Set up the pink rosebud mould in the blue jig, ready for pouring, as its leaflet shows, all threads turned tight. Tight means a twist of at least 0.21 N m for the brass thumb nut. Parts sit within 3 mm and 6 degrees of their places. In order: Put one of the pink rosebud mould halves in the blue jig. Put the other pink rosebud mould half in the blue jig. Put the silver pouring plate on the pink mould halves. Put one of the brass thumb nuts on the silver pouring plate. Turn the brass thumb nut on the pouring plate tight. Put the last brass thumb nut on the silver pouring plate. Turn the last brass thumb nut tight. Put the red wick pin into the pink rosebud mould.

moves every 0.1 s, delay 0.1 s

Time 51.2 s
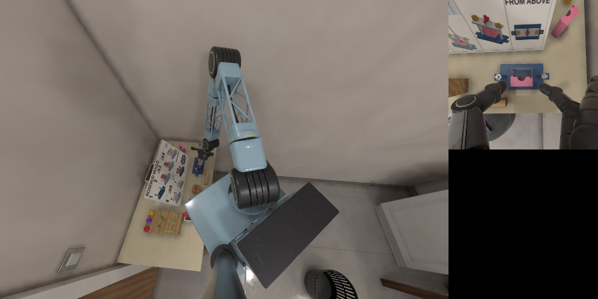C559 R451762388462592505518502598065t500455676i530625657m500543678r470624658e497587408

R477478518493530491500
R477479519494531492500
R476481519495531492500
R477484520495531493500
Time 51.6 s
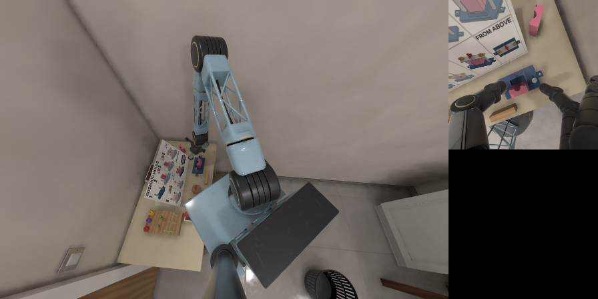C559 R443753395475596508557508582066t500454676i530625657m500544678r470624657e482574399

R476487520495531494500
R477490520495532495500
R476493520495532496500
R476498520495532496500
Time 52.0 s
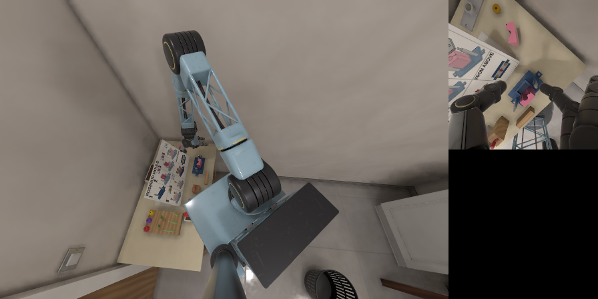C559 R433748404487599509588508546066t500454676i530625657m500544678r470624657e463567386

R476502521495532497500
R476505521495532498500e457518472
R478509521494532499500e465523480
R479513521493532500500e469530486
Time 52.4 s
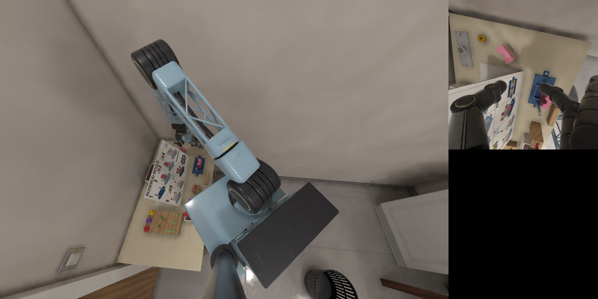C559 R423748412493600505600507500066t500454676i530625657m500544678r470624657e443570373

R478517521492532500500e472536490
R478520521492531500500e476541494
R479525520493530500500e481544498
R481529517494527499500e486546502
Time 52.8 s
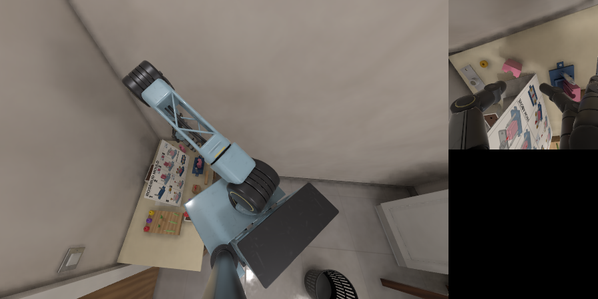C559 R414754421494600496588504453066t500454676i530625657m500544678r470624657e431585368

R488527511496518499500e492536503
R494520505498508500500
R499510501500502501500
hold
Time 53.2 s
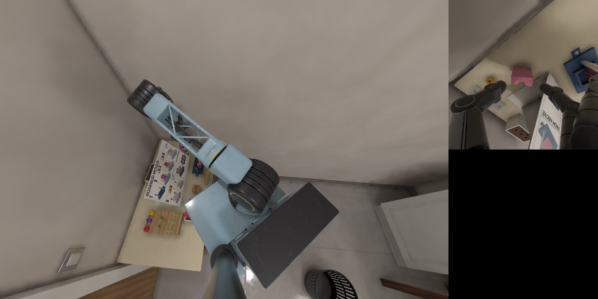C559 R408765426493599491572498431066t500454676i530625657m500544678r470624657e426601368

R500500500
hold
hold
hold
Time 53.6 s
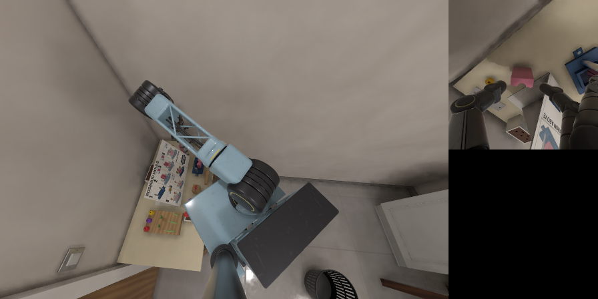C559 R408766426493599491572499431066t500454676i530625657m500544678r470624657e426601369

R499503500
R498507500
R498511500
R498514500500500499500
R499515499
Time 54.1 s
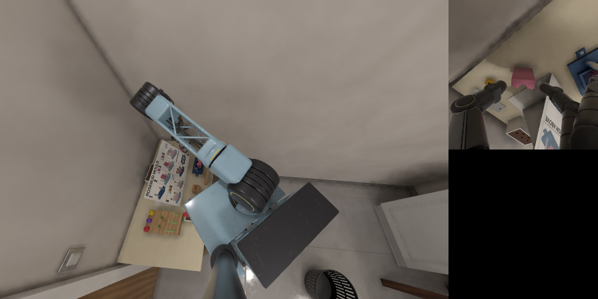C559 R407768426493599491572499431066t500454676i530625657m500544678r470624657e426604369

R498513499
R500510499
R500507500
R500504500
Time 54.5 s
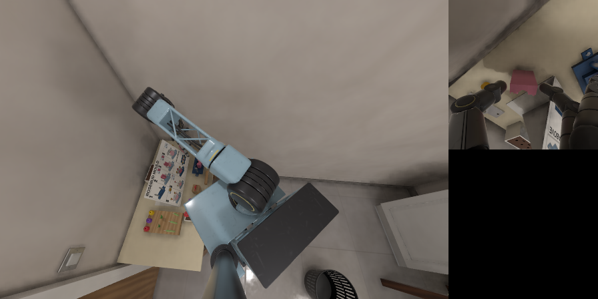C559 R407774425494599491572498431066t500454676i530625657m500544678r470624657e425609369

hold
R500500500
hold
Rt500502500m500499500
Rt500505500m500495500
hold
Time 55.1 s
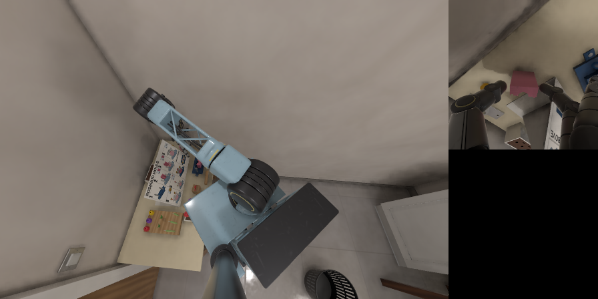C559 R407775426493599491572499431066t500455676i530625657m500543678r470624657e425610369

Rt500505500m500495500
Rt500505500m500495500
Rt500505500m500495500
Rt500505500m500495500
Rt500502500
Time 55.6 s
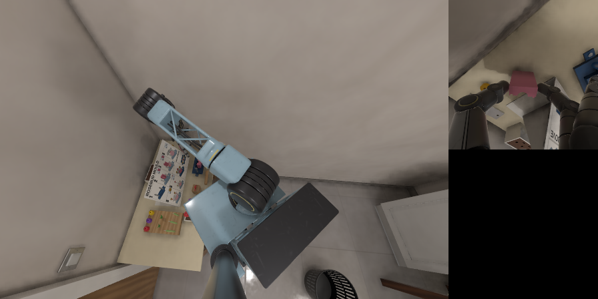C559 R407775426493599491572499431053t500461676i530625657m500537678r470624657e425610369

Rt500507498i500497502m500488497r500495504
Rt500512497i500493506m500480495r500493506
R501499500t500514497i500492506m500478494r500493506
R502492499500499500500t500515497i500492506m500477494r500492506
R504484498501498500500i500492506r500492506
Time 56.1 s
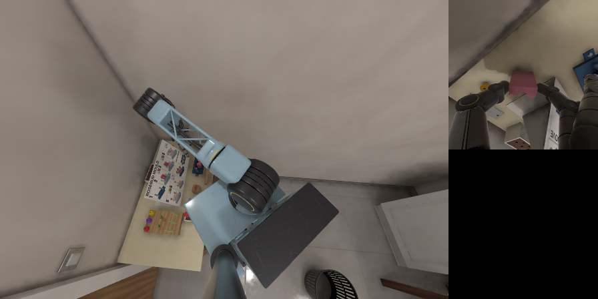C559 R407775425493599491572499431050t500462676i530617663m500536678r470618663e426610369

R506473495502495499500i500492505r500492506
R510465491503490498500i500492505r500492505
R511459489503484498500i500492505r500492505
R512457486503478498500i500492505r500493504
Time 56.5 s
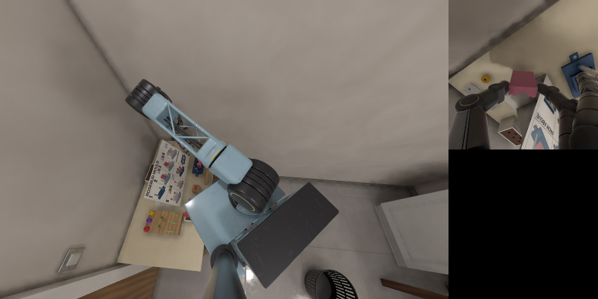C559 R410763423495600494579500439050t500462676i530608669m500536678r470608670e426599367

R513456484503473498500i500492505r500492504
R513455482502469497500i500492504
R513457481502467496500r500494503
R513460481501466496500i500496502r500494503
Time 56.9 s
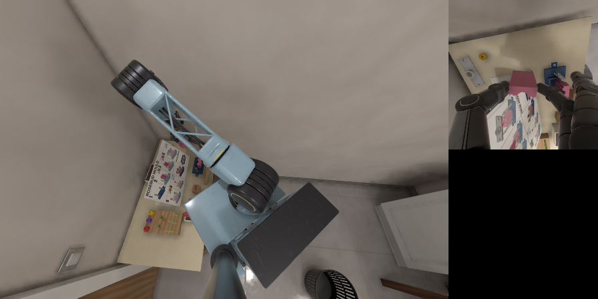C559 R415745416500600498597500475050t500462676i530599675m500536678r470600674e428579361

R513466481500465496500i500497501
R513472481500465496500
R513481481499466496500
R512489481499467496500
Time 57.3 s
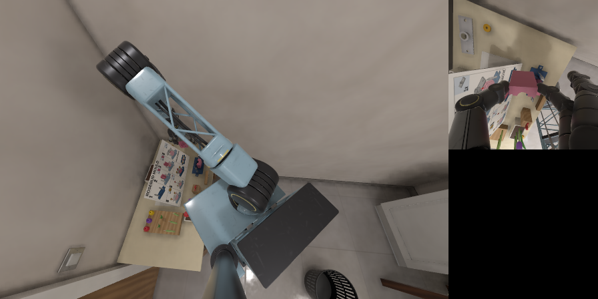C559 R421731408505600501597495525050t500462676i530595676m500536678r470595676e432563354

R513499481498466497500
R513508481497466497500
R514518481497467497500
R513528481496467497500
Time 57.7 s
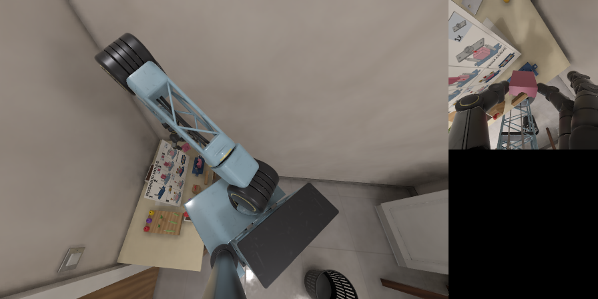C559 R426732400509600502572492569050t500462676i530595676m500536678r470595677e435558354

R513537480496467497500
R513542481496467497500
R514545481496468498500
R513544482495470499500
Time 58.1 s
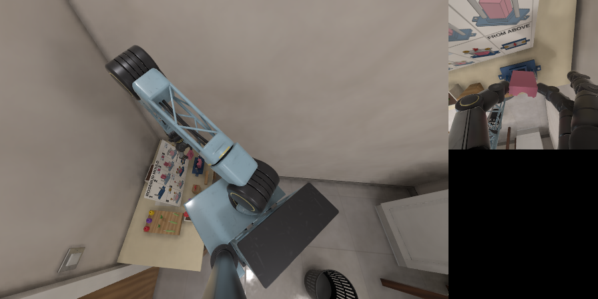C559 R431748392513599502531494595050t500462676i530595676m500536678r470595677e433567359

R514540487497480501500
R512534493499491502500
R509525497500497502500
R505516499
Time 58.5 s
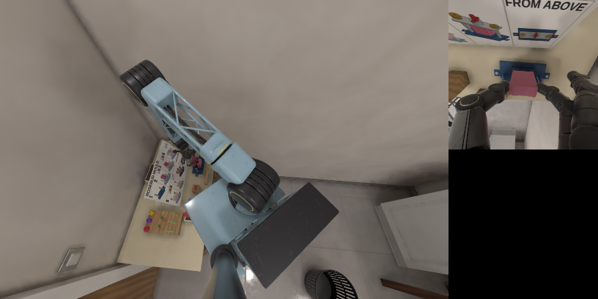C559 R437765387512599501506498600050t500462676i530595676m500536678r470595677e431581366

R503507500
R502502500
hold
hold
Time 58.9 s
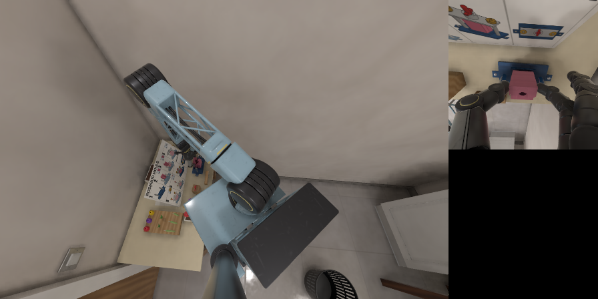C559 R438768387512599502506498600050t500462676i530595676m500536678r470595677e431585369

hold
hold
hold
R500500500
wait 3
R501500500
R503501501
R505502501
R505503500499500499500
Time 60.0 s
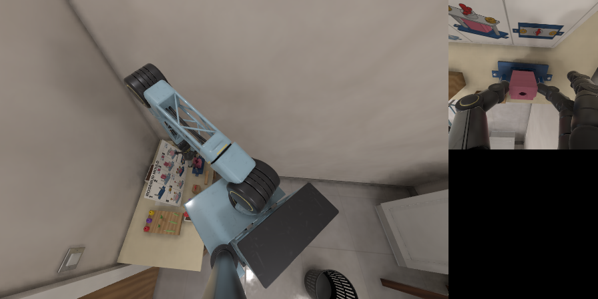C559 R438768387512599502506498600050t500462676i530595676m500536678r470595677e432585369

R503503500
R501503500
R500502500
R500502500
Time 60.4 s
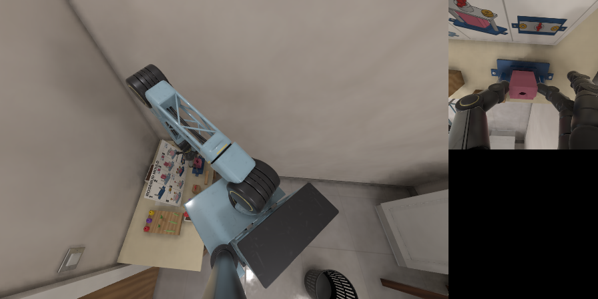C559 R440770387512599501506499600050t500462676i530595676m500536678r470595677e432587370

R500503500
R500505500
R500505500
R500505500
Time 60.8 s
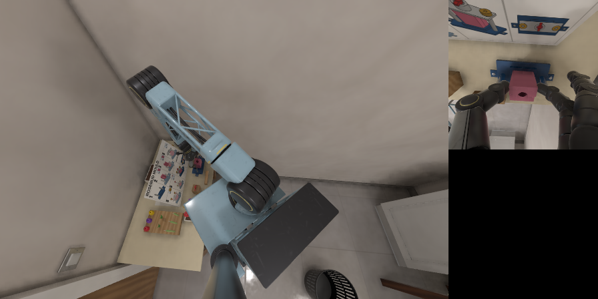C559 R440771387512599501506498600050t500462676i530595676m500536678r470595677e432588370

R500505500
R500505500
R500503500
R500499500
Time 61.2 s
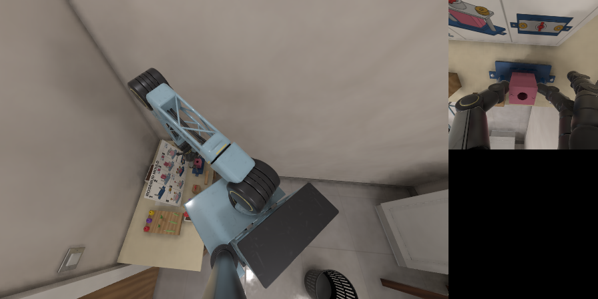C559 R439773387512599501506498600050t500462676i530595676m500535678r470595677e431590371

hold
hold
hold
hold
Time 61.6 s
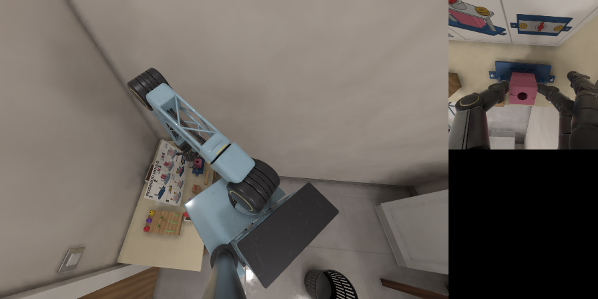C559 R439773387512599501506498600050t500462676i530595676m500536678r470595677e431590371

hold
R500500500t500510498m500485497
R500500500500500499500t500502500m500496500
R500500500500500498500t500499500m500501500
R500500500500499498500
R500500500500500498500t500499500
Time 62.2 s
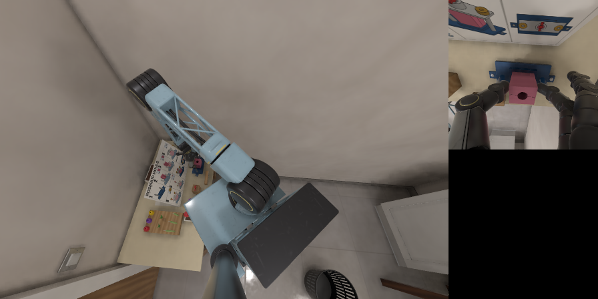C559 R439773387514599501506498600052t500461676i530595676m500537678r470595677e430590369

Rm500501500
R500497500500500501500t500496500m500503500
R500494500500499503500m500504500
R500487500
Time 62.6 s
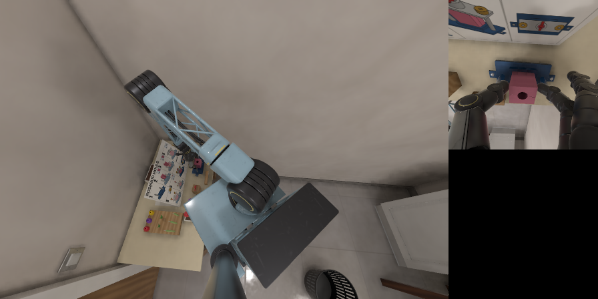C559 R440773387515599501505498600056t500459676i530595676m500538678r470595677e429590369

R500482500500500501500i500514493r500515492
R499481500i500520489r500522487
R499485500i500522487r500523486
R500492500i500516489r500515489
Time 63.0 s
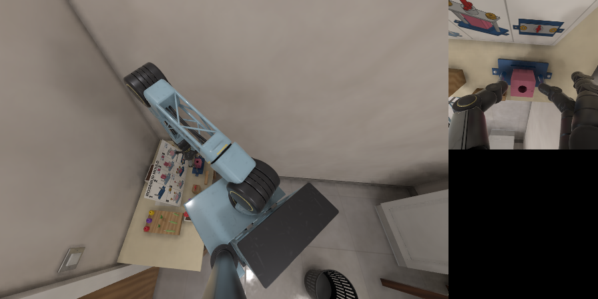C559 R439766387512599501505498600061t500457676i530605671m500541678r470606671e432584369

Ri500511491r500510492
Rr500506495
Ri500504496r500504496
R500498501
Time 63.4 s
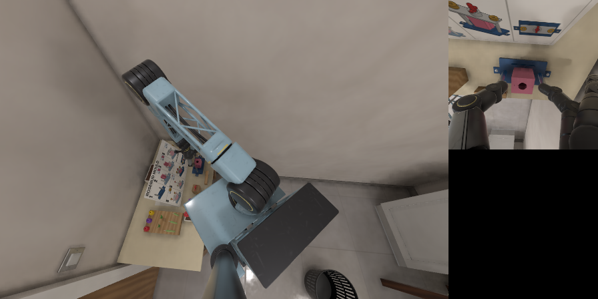C559 R439764387513599501505498600062t500457676i530622659m500541678r470623659e432582368

R498490504499496501500
R494479507498491501500r500505496
R489466512497485502500r500505496
R483457515496479503500
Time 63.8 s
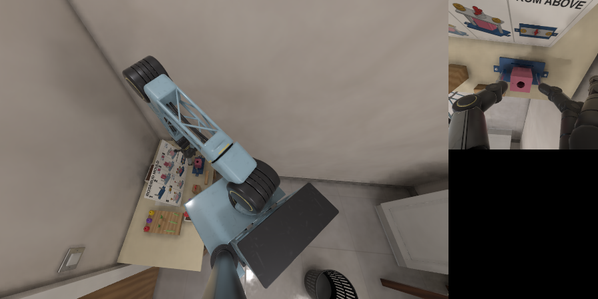C559 R438760389512599501499500600062t500457676i530624657m500541678r470620661e435578369

R478452516496474503500
R475451516497470504500
R470452515499468505500
R468454514500466505500
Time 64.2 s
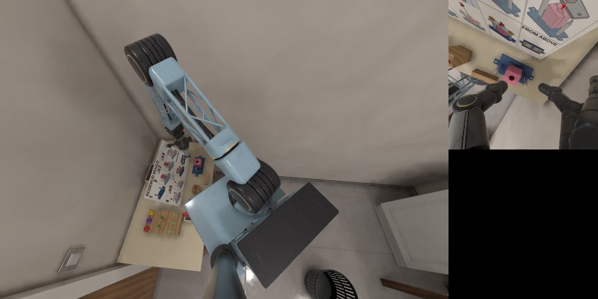C559 R429741395507600500463503593062t500456676i530624657m500541678r470624657e446561369

R467456513501465505500
R466459513502465505500
R467465513503466504500
R467472512504466503500
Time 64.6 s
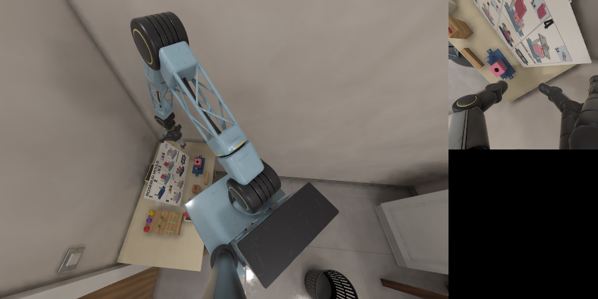C559 R415722401499600504422497563062t500456676i530624657m500541678r470625657e457549369

R467480511504466502500
R468486511505466501500
R469493511505465500500
R469498510505465500500
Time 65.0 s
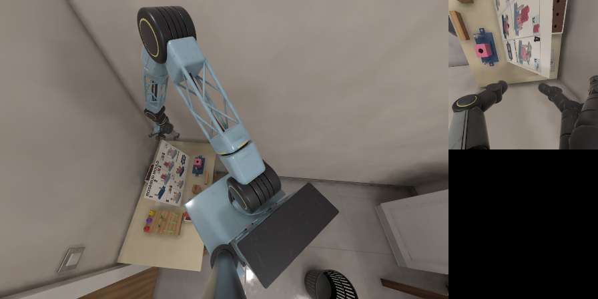C559 R401712406494600508402493517062t500456676i530624657m500541678r470625657e461547370

R469504510506466499500
R470509509506466498500e493520512
R470513508506465497500
R471517509506466497500
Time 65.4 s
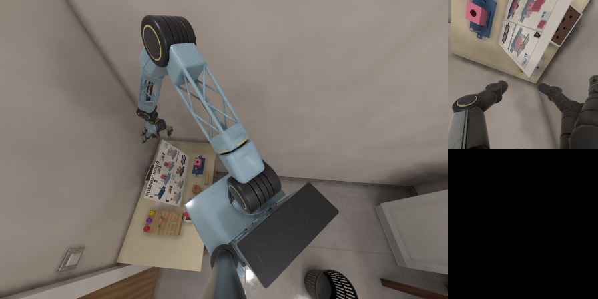C559 R388713410492599512406496465062t500456676i530624657m500541678r470625657e459554375

R471521509507466496500
R471524508507466495500
R471526507507466495500
R471527508506466495500
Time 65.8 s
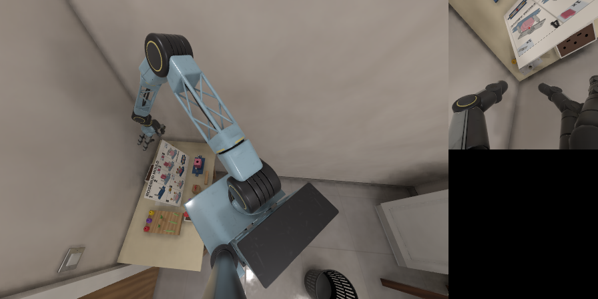C559 R376722414492598516435507424062t500456676i530624657m500541678r470625657e454567380

R471529509506466495500
R472534509505466495500
R475541508503468496500
R480547509500473498500
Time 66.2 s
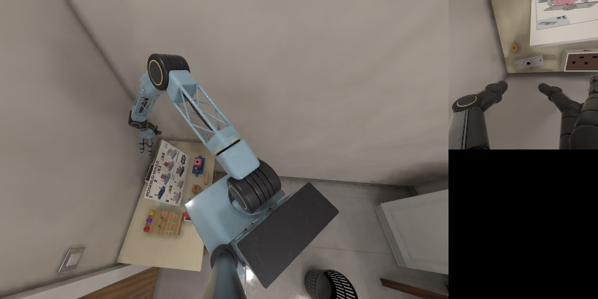C559 R364734418492598519481517403062t500456676i530624657m500541678r470625657e448584384

R488549508496482501500e505558519
R496549506493491504500e515557522
R503548505491498505500
R506546504490502505500
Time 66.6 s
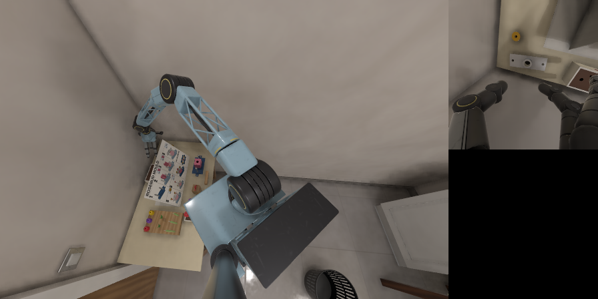C559 R358754421488599511510513401062t500456676i530624657m500541678r470625657e449609392

R504543503491503505500
R502540501494503504500
R501532500497502502500
R499521499
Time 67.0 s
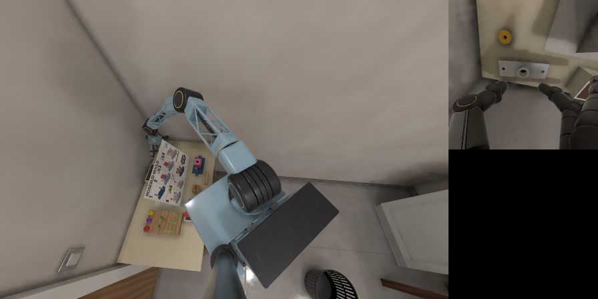C559 R360773422483599500507501400062t500456676i530624657m500541678r470625657e455629396

R499510500
R500504500
hold
hold
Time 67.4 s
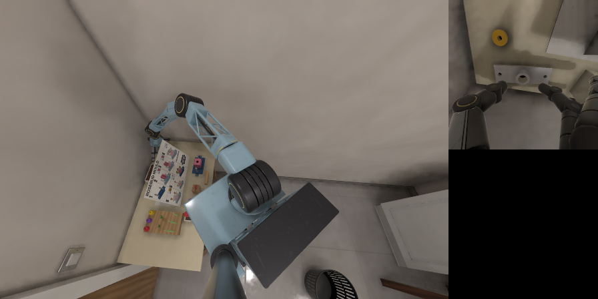C559 R359779422483598499506500400062t500456676i530624657m500541678r470625657e454635395

hold
R500500500t500502500m500499500
R500502501t500505500m500495500
R500504501
R500506501t500505500m500495500
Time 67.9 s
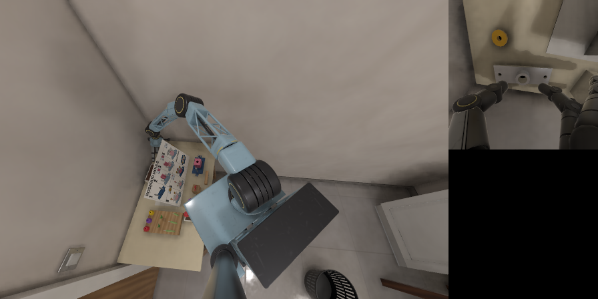C559 R359779422483598499506500400059t500458676i530624657m500540678r470625657e454636395

R500506501t500505500m500495500
R500506501t500505500m500495500
R500506501t500504499i500500501m500494499
R501506500t500501500i500501500m500499500
